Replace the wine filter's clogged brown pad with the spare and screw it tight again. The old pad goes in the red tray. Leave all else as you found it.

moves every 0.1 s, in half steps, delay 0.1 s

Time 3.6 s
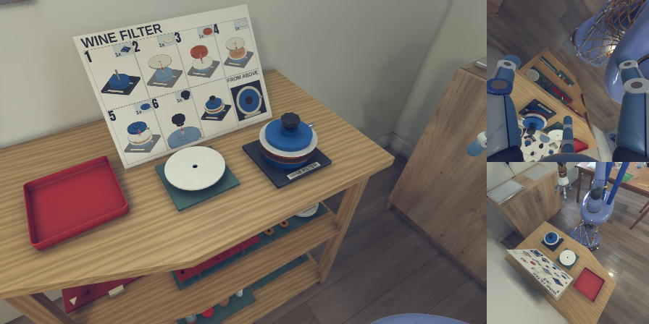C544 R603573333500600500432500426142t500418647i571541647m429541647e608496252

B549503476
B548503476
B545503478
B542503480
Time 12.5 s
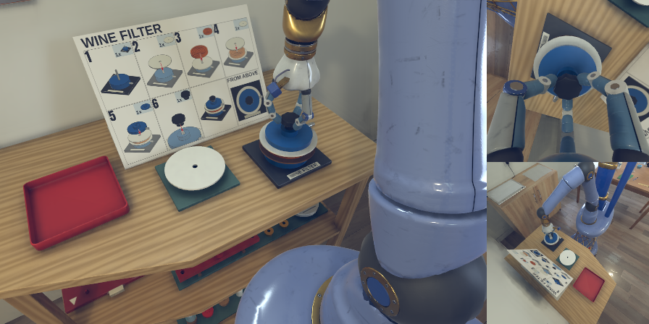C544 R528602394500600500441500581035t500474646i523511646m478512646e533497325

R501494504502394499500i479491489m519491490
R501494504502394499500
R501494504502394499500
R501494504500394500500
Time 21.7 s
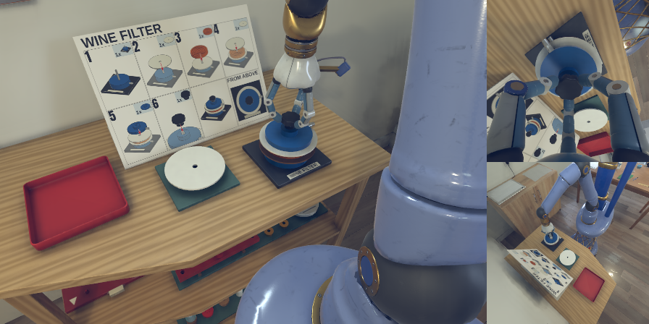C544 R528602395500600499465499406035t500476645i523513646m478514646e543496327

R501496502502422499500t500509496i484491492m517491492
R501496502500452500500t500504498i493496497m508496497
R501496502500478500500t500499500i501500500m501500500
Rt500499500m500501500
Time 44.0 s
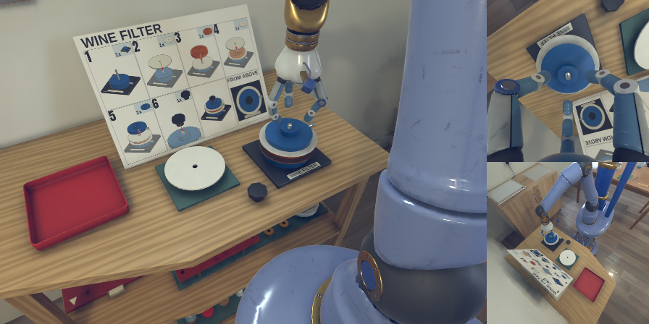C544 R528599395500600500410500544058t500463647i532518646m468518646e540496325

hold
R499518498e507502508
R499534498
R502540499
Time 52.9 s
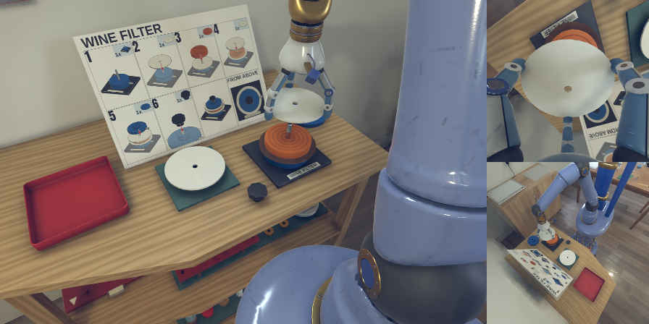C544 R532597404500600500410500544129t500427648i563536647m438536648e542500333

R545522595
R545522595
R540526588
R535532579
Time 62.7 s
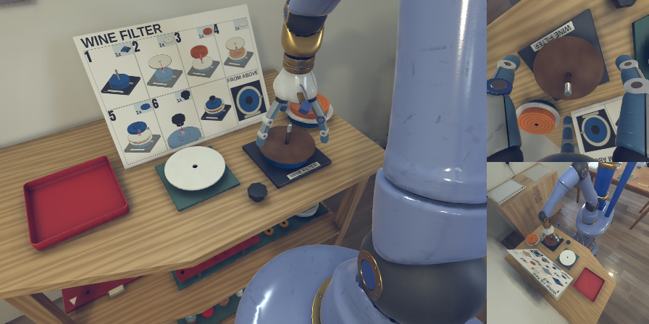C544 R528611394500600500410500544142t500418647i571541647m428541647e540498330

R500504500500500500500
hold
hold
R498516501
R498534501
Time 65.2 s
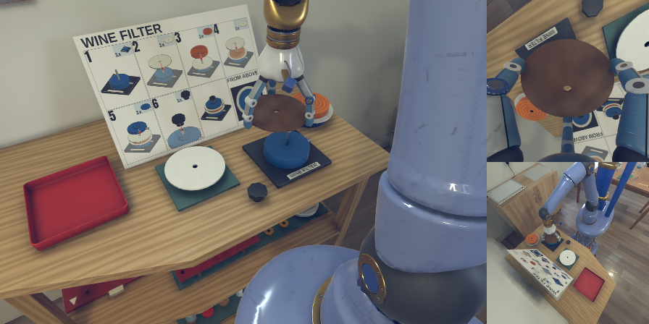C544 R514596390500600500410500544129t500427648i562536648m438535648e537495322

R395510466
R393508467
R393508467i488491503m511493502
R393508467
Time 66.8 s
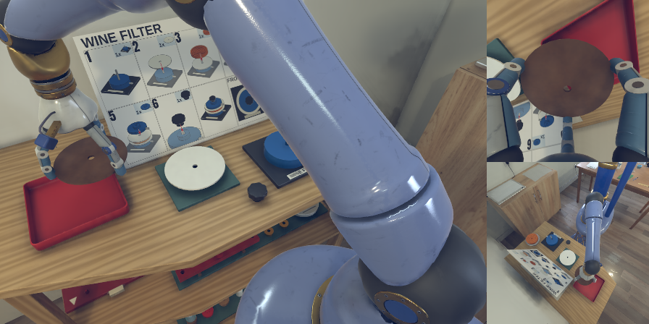C544 R422605363501600500410501544129t500426648i563535648m438535648e492519328

R447550485
R472552492
R491542499
R498524501
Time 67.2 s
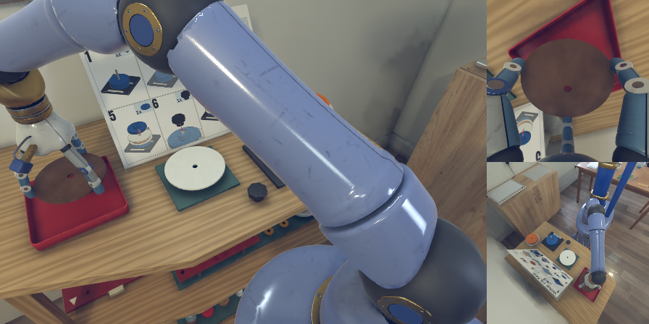C544 R415615361501600500410501544129t500426648i563535648m438535648e485527329

Rm510492502
R500500500499500503500
hold
hold
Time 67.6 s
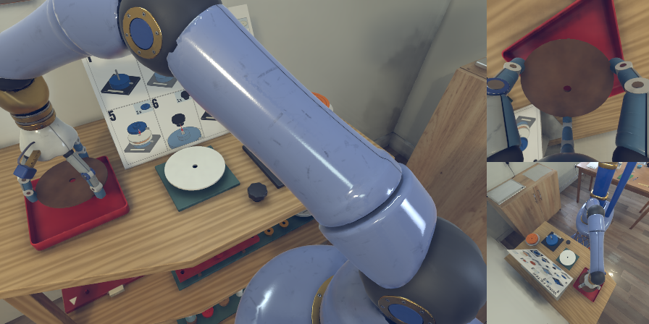C544 R414616361500600500410500544129t500426648i563535648m438534648e485527329

R504512499
R506526498
R504536499e497512509
R500538500e495516510
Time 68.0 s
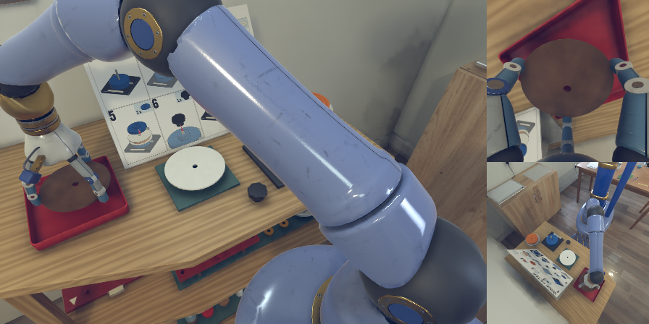C544 R415621360500600500410500544129t500426648i563535648m437534648e485528330

R500534500e494514506
R502526499t500508502i492493502m508495502e495510504
R502516499t500503501i497498501m503498501e497506503
R501504502500498500500t500499500i501500500m499500500
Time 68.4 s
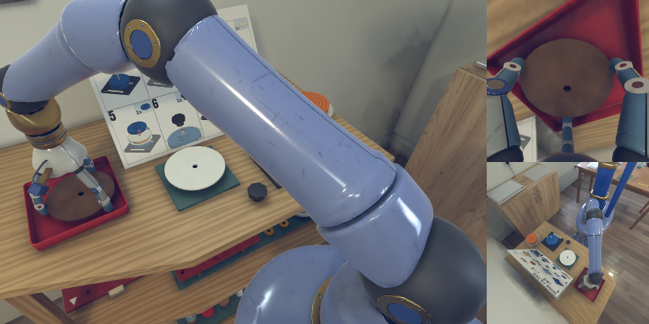C544 R415627360500600500410500544130t500426647i563535648m437535648e484531331

Rt500499500i501501500m499501500
Rt500499500i501501500m498501500
Rt500498500i502501500m498501500
Rt500497500i502501500m498501500
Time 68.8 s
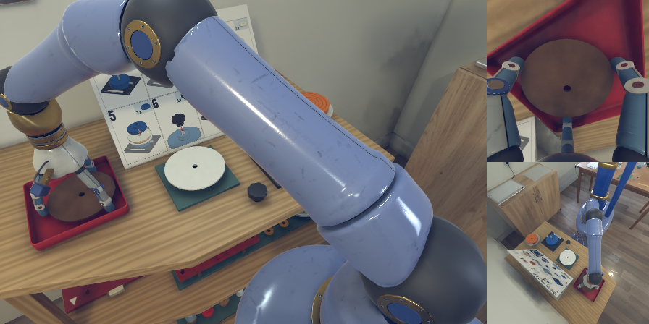C544 R415627360500600500410500543134t500424647i565537648m435536648e484531331

R500500500t500497500i502501500m498502500
R500496500i502502499m498502499
R500480500m498502499
R502460499t500498499i504503499m497503499
R507440502m497503499
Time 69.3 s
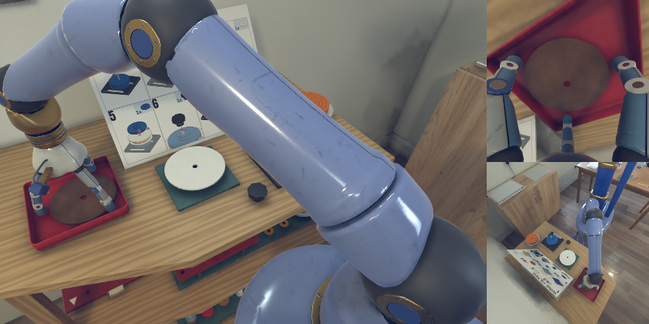C544 R415624361500600500410500543141t500420647i568539647m432538647e485529331

R516428503
R537438509t500499500
R557456515
R579476523
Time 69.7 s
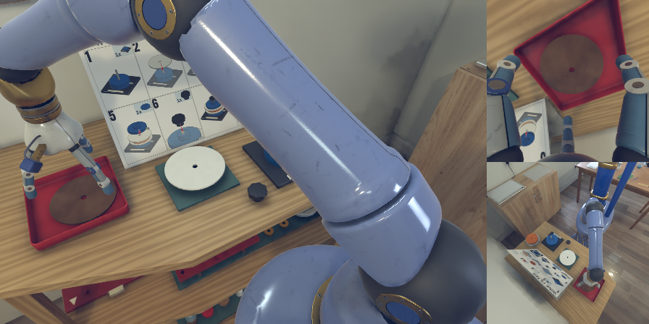C544 R421611362499600500410500543142t500418646i571541646m430541646e492519330

R593490529
R600498531
R599500529
R598500530501502497500
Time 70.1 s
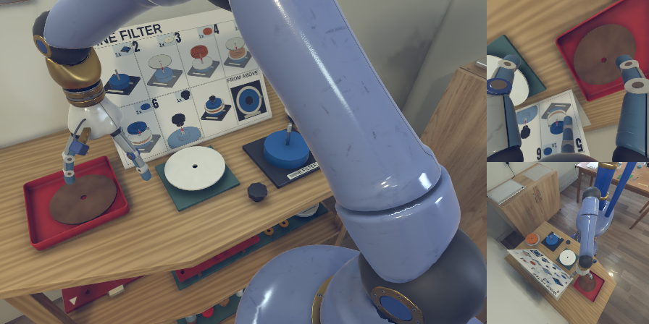C544 R441609368499600500410499543142t500418647i571541646m430541646e506509330

R598500532
R599500529
R597500528
R579506525
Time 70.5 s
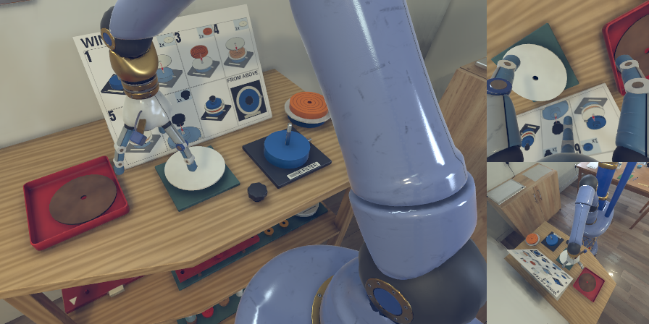C544 R460609374499600501410499544142t500418647i571541646m430541646e514504329

R560512519
R537522511
R516528505
R505522503
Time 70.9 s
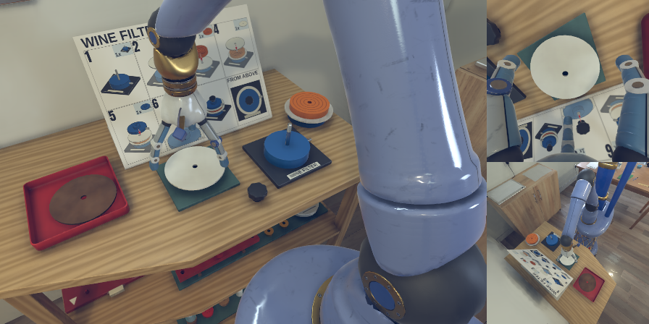C544 R474612378500600500410499544142t500418647i571541646m430541646e520502330

hold
hold
hold
R499516498
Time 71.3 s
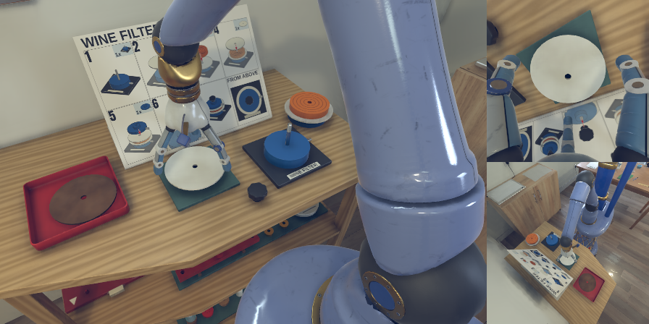C544 R474615378500600500410500544142t500418647i571541646m430541646e520503331

R499532498
R499538498
R499534498t500503500i497498500m503498500
R500524500t500509500i492496500m508495500
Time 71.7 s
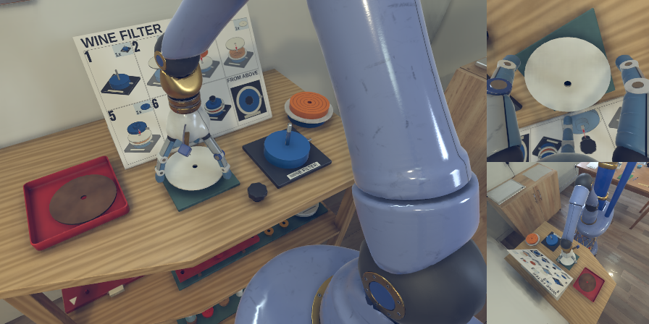C544 R474621377500600500410500544142t500418647i571541646m430541646e518505333

R500510500t500512500i489494500m510494500
R500502500t500506501i499499501m501499501
Ri495497502m505497502
Rt500506503i488492504m512493504
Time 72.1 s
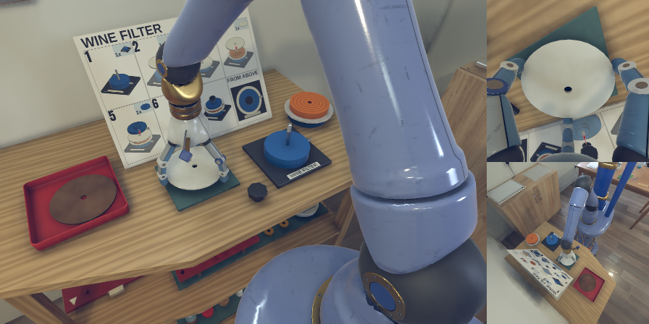C544 R474623377500600500410500544132t500427647i564537647m436537647e517506334

Rt500509502i484491503m517490503
R502496499m515492503
R502480499i486494502
R502460499
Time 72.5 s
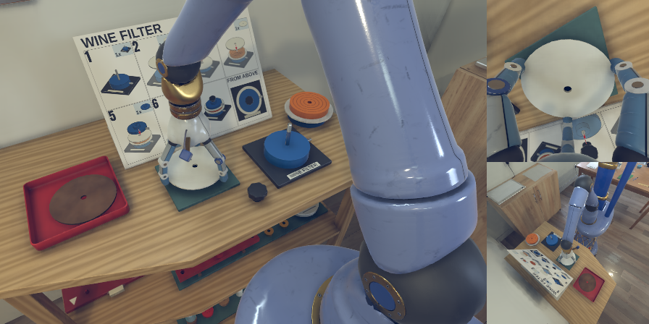C544 R474622377500600500410500544128t500427648i562536648m438535648e518505333

R505438503t500509502
R514426504
R535430510
R558444517
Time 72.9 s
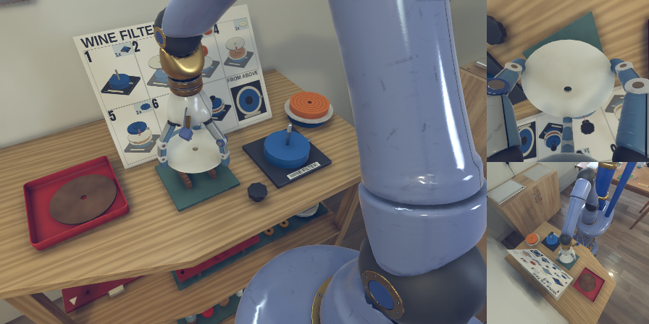C544 R477609378500600501410500544128t500428648i562536648m437536648e521501329

R579462525
R594478531
R601484533
R603484533
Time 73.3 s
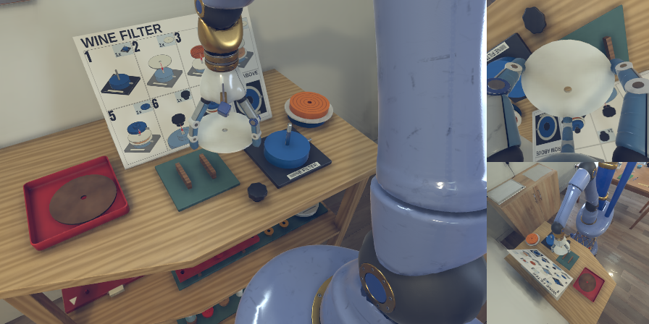C544 R495602384499600500410499544128t500428648i562536648m437536648e530497324

R600484531
R598484532
R594486531
R584488526
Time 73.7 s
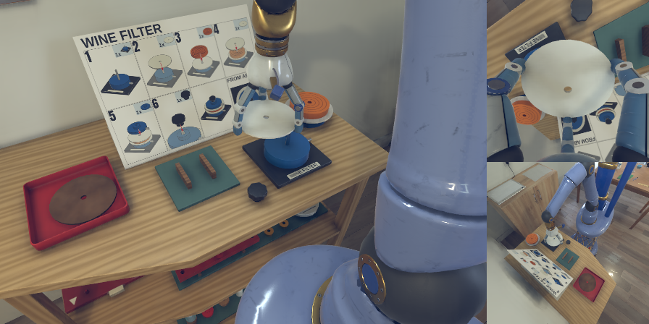C544 R517598391499600500410499544128t500428648i562536648m437536648e537495323

R560504519
R536520514
R517534507
R504536501
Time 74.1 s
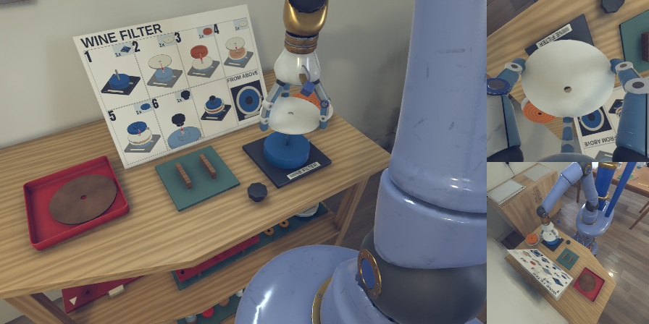C544 R528600394500600500410500544128t500428648i562536648m437536648e541495325

R500522500
R500508500
hold
hold
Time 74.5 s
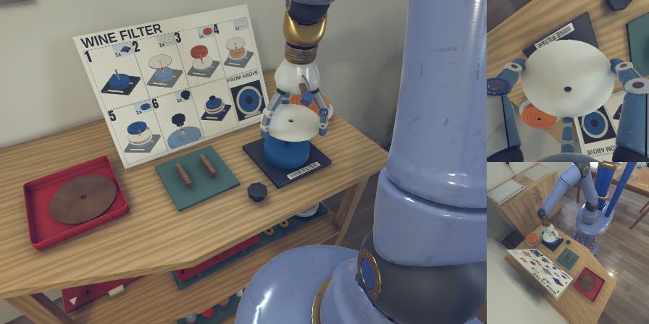C544 R528604394500600500410500544128t500428648i562536648m437536648e541497327

R497500499
R497502499
R498510501
R500518500
R500526500
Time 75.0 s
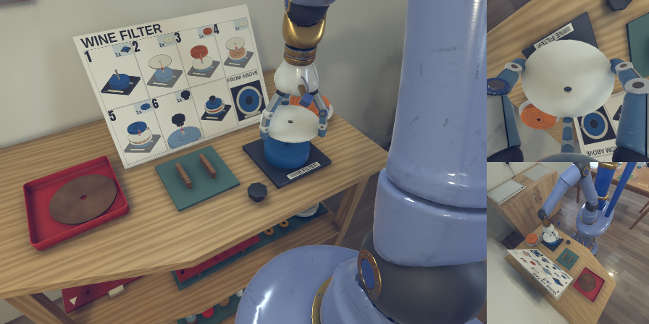C544 R528606394500600500410500544128t500428648i562536648m437536648e540497328

R500532500
R500544500
R500550500
R500546500
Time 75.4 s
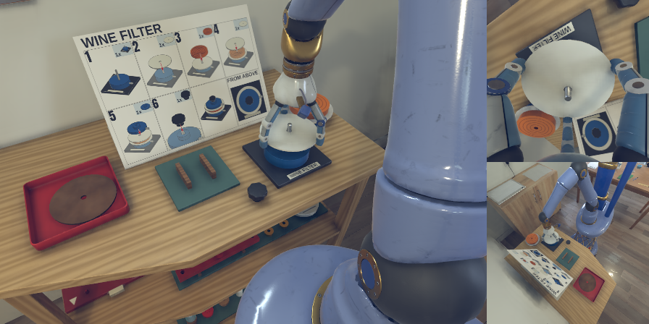C544 R528614394500600500410500544128t500428648i562536648m437536648e540500333

R500536500t499507501i490495502m511494502
R500522500t500502501i497498501m504498501
R500506500500498500500t500499500i501500500m499500500
Rt500499500i501501500m499501500
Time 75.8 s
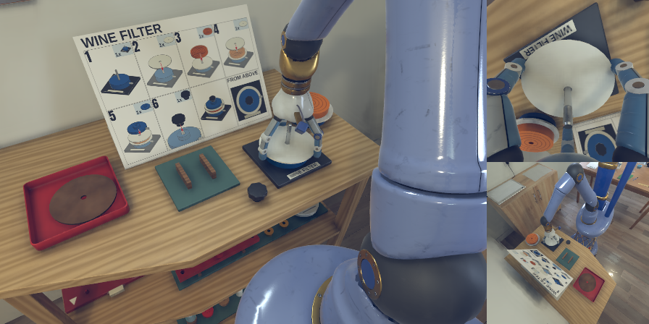C544 R528621394500600500410500544130t500427648i563536648m437536648e539502336

R500500500t500499500i501501500m499501500
Rt500498500i502501500m498501500
Rt500494500i504503500m496503500
Ri504502500m496503500
R500498500t500496499i503502499
R500482500t500499499m499501499
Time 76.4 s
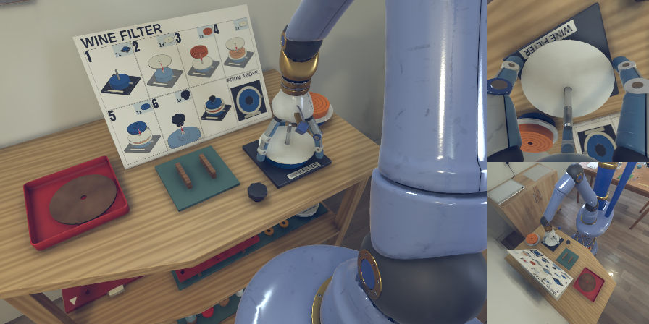C544 R528621394500600500410500543142t500420648i568540647m431540647e539502336

R500462500t500502499i499500499m501500499
R499436498t500505500i496498500m503498500
R500416500t500505500i496497500m504498500
R503414501t500504500i496497500m504498500
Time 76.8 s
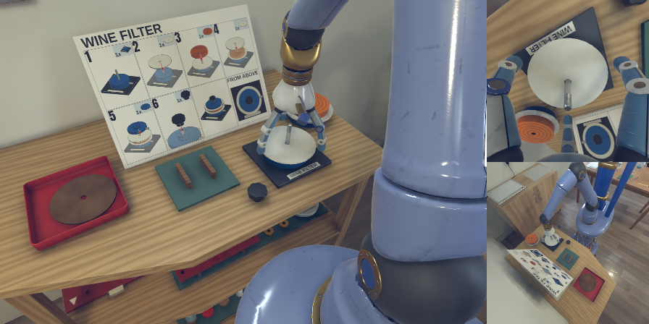C544 R528613394500600500410500543140t500422647i567539647m432539647e540499332

R504424505t500503500i497498500m503498500
R509450522t500503500m502498500
R517476541t500499500i498499500
R528500562t500503501i492496501m507496501
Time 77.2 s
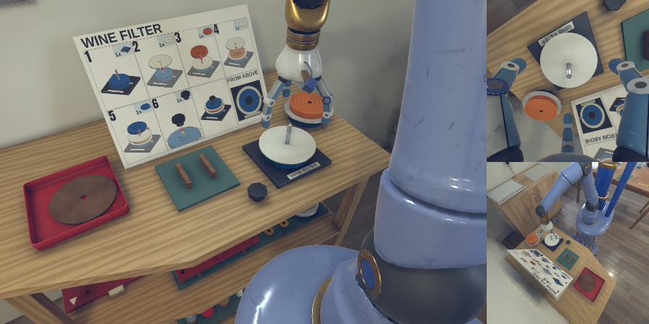C544 R530597397500600500410500543129t500427647i563536647m437536647e541496327

R537514578t500500499i499500500m499501500
R543520589t500505501i496497501m505498501
R544522593t500500499i504502499m498502499
R544522593e521556573
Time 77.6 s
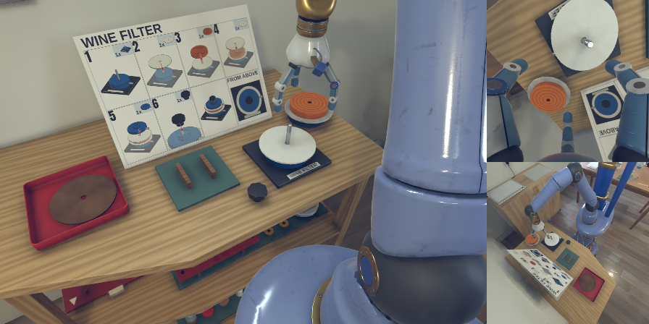C544 R538599415500600499410500543122t500429647i559534647m440535648e544506343

R543522591502502499500
R537524578t500499500
R528530562
R519534540
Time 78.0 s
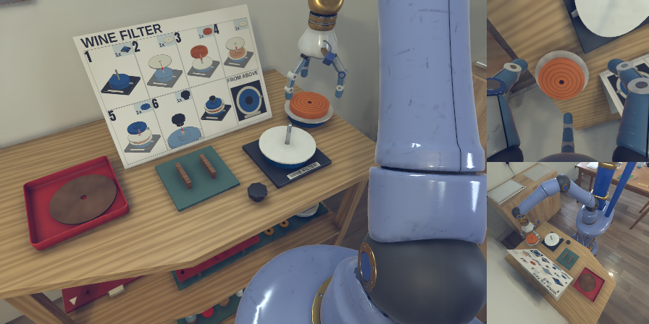C544 R546604431500600498410501544127t500428646i562536646m438536647e547516354

R509536520
R502522506
R500508500
hold
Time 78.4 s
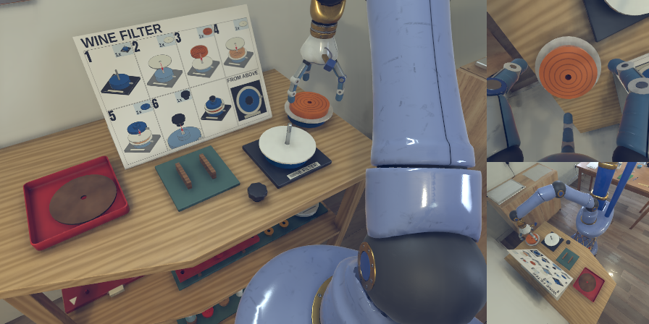C544 R548611436500600499410500544128t500428647i562536646m438536647e548522359

hold
R499516504
R498532507
R497538505
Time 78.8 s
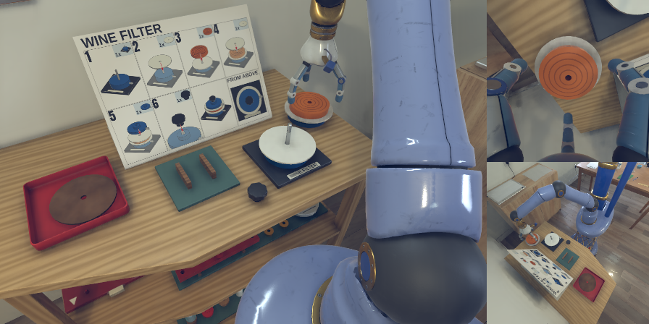C544 R548613437500600500410500544128t500428647i562536646m438536647e548524360

R498536501t500504500i497498500m502498500
R500524500t500510500i492496500m507496500
R500510500t500512500i489494500m510494500
R500502500t500509500i489494500m510494500
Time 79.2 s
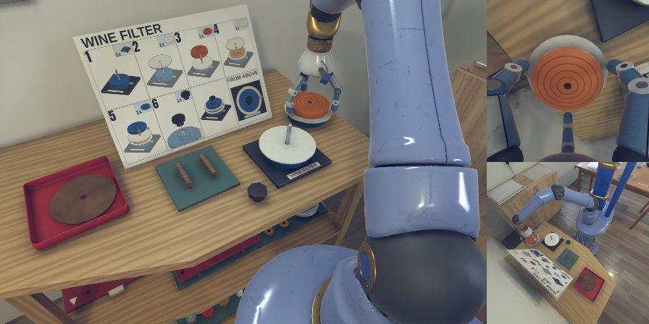C544 R548620437500600499410501544116t500435647i557533646m442533647e548526362

Rt500505500i495497500m510494500
Rt500497501i495496501m504498501
Rt500503501i488492501m509495501
Rt500510501i482489500m515491500
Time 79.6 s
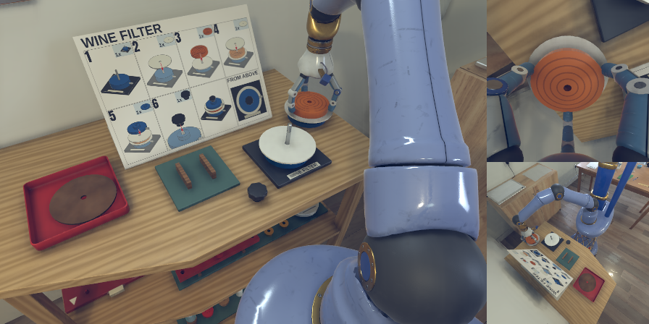C544 R548620437500600500410500544106t500437647i552530646m449529647e548526362

Ri484491500m514492500
R500498500
R500482500
R499462498
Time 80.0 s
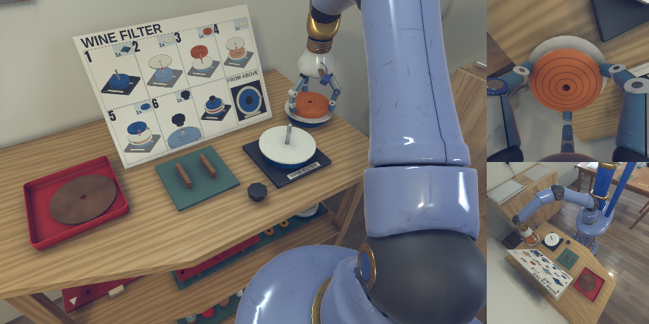C544 R548619437500600499410501544103t500438647i550529647m450528647e548526361

R498442492i486491500
R493430483
R484436463
R474448443500500500500
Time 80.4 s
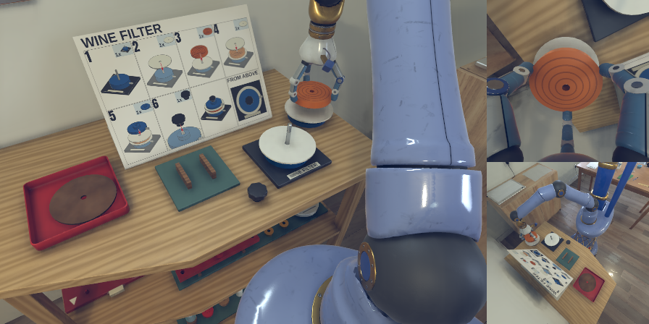C544 R546607435500600500410500544103t500437647i551528647m450528647e547518355

R466464425
R461476416
R457480411
R457482409i486490500m513492500
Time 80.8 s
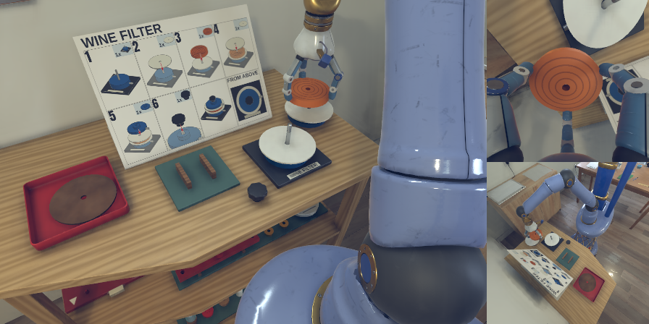C544 R539600418500600501410500544103t500437647i551528647m450528647e544504341

R459482410
R461484416
R468490431
R477500448
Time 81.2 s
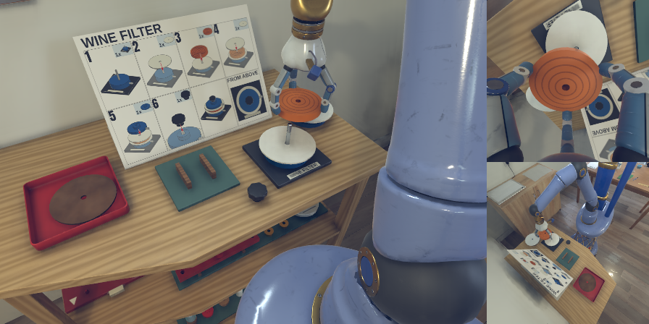C544 R531596402500600501410500544103t500437647i551528647m450527647e542497329

R487516471
R492524488
R497518497
Ri487489499m512492499
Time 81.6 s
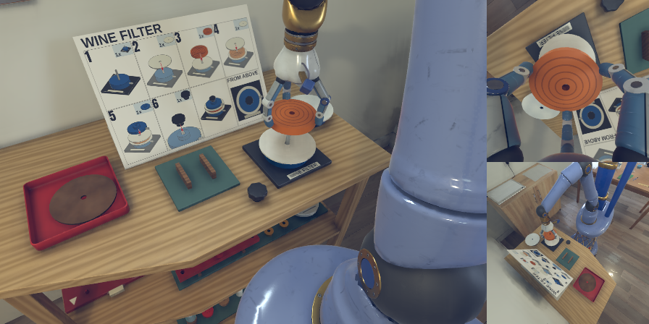C544 R527599394500600500410500544103t500437647i551528647m450527647e541495325

hold
hold
R501500502
R501502502
R501508502
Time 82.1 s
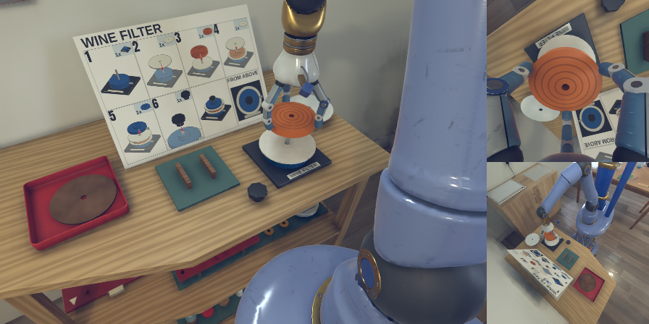C544 R527600394500600500410500544103t500437647i551527647m450527647e541496326

R501516502t500512501m511492500
R500524500
R500530500
R500540500
